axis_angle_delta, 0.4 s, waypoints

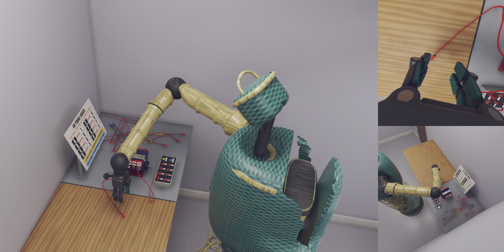R 646 4 137, 0 3 -100, 0 -100 -3, 57. Base. Camera 56 934 1534, 21 -73 -65, -94 -34 8

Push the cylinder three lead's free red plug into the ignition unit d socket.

position: -0.5 2.5 -9.1; rotation: -0.07 -0.01 -1.00 21.8; gripper: 5.8
base: 0.0 0.0 0.0
